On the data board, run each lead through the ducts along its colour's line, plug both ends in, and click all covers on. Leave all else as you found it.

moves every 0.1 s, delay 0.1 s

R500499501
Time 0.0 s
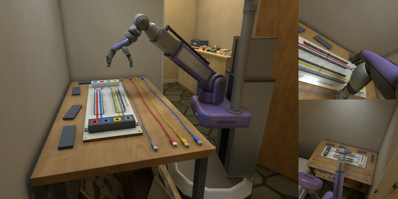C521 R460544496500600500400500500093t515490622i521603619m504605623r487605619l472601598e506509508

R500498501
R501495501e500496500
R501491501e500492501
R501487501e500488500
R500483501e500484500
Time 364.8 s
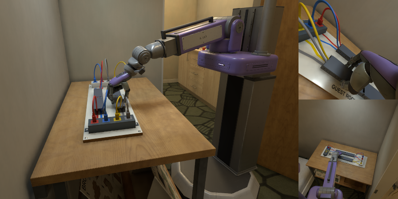C521 R461578460497600499403497476037t515518622i524571623m506571623r492529564l483531557e509524482

R501512500
hold
R500511501t503533489i498482496m499483494
R500506501t501512498i499494499m500494498r500500499
R501501500t500499500i500501500m500501500r500500501
R501499500r499500500
R500497501t500499500r500500499
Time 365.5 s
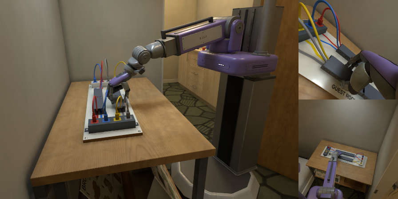C521 R461578460498600500403498476040t515518622i524572623m506572623r493528564l483531557e509523482

R500497501t500499500i500500499m500500499r500500499
Rt500498500i500502500m500502500
Rt500495500i500508500m500507500r500500503l500500503
R500498501t500494500i499511500m500510500l500499506
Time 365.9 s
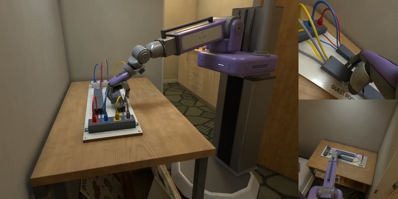C521 R461578460498600500403498476044t515515622i524574623m506574623r493528565l483531557e509523482

R500492501t500497500i499508500m500508500r499502509l499501509
R500485501l500500506
R498475504t500501500r499501504
R496467508r499501503l500501502
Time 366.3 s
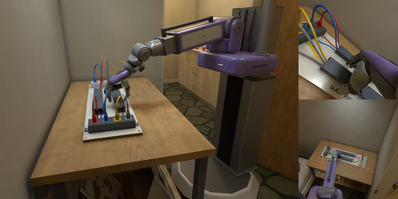C521 R461574460498600500403498476058t515511622i524583623m506583623r492530573l482531565e509520482

R492458513500500499500t500501500r500501503l500501502
R489453516r500501503l500501502
R488452517r500501503l500501502
R489453517l500501504
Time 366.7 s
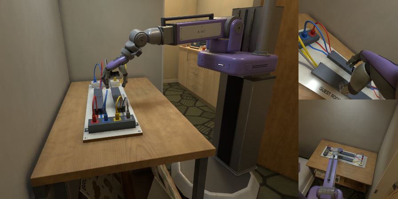C521 R458558464499600500403499476057t514512622i523584623m506583623r492531576l482532567e507507486

R490458516500500499500
R492465513
R494477509l500500501
R497487505
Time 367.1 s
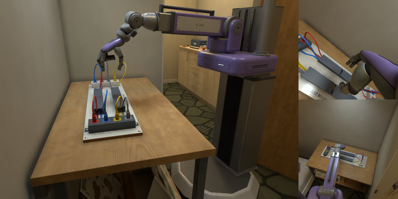C521 R454541470500600500403500476057t514512622i523584623m506583623r491532579l482533570e503493491

R499494503
R500498502
hold
hold
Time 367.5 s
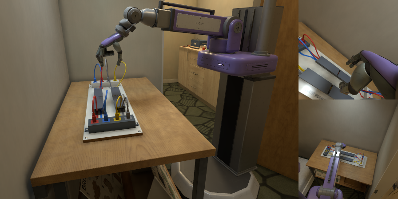C521 R453538471500600500403500476057t514512622i523584623m506583623r491532579l482532570e502490492

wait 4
R500499501500499500500
R500500501
R500500501500500500500
hold
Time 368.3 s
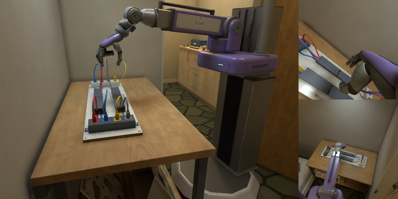C521 R453538471500600500403500475057t514512622i523584623m506583623r491532579l482532570e502490492

hold
hold
hold
hold
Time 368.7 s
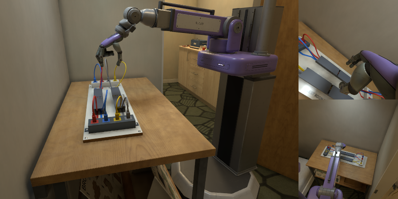C521 R453538471500600500403500475057t514512622i523584623m506583623r491532579l482532570e502490492

hold
hold
hold
hold
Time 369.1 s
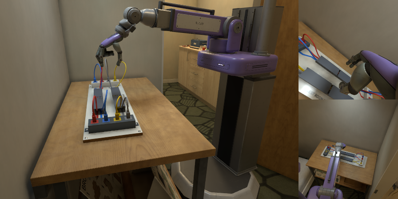C521 R453538471500600500403500475057t514512622i523584623m506583623r491532579l482532570e502490492

done
